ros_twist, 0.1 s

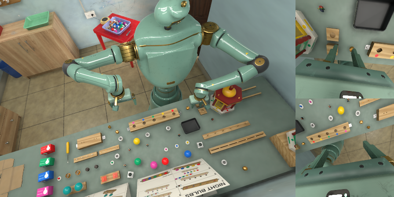R 337 -320 309, -1 0 -100, 0 -100 0, 110. L 338 129 87, 0 1 -100, -3 -100 -1, 44. Base. Camera 767 -185 1042, -51 0 -86, 19 98 -11

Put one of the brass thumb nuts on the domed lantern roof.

right_twist: {linear: {x: 0.000, y: 0.000, z: 0.000}, angular: {x: 0.00, y: 0.00, z: 0.00}}
right_gripper: {position: 0.110}
left_twist: {linear: {x: 0.002, y: -0.003, z: -0.007}, angular: {x: 0.00, y: 0.03, z: 0.01}}
left_gripper: {position: 0.044}
cmd_vel: {linear: {x: 0.000, y: 0.000}, angular: {z: 0.00}}
